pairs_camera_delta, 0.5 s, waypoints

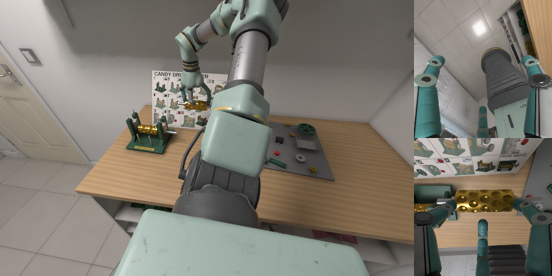R -57 -151 710, 2 73 69, 76 44 -48, 68, tips 0 -59 146, 55 35 147, -1 0 135. L -424 125 82, 0 74 67, 18 -66 73, 142, tips 0 82 147, 71 -41 147, -71 -41 147. Base. Head -80 42. Camera 582, 0 -74 -67

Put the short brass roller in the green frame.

R: position x=-207 y=-9 z=-44 rotation rx=+1.3 ry=-1.6 rz=-2.1 grip=-16 thumb thumb_x=-1 thumb_y=+29 thumb_z=-3 index index_x=-26 index_y=-36 index_z=-6 middle middle_x=+0 middle_y=+0 middle_z=+0 | L: position x=+0 y=+1 z=-1 rotation rx=+0.1 ry=+0.0 rz=+0.0 | base forward=+0 left=+0 turn_left=+0.0 | head pan=+0.1 tilt=+0.0
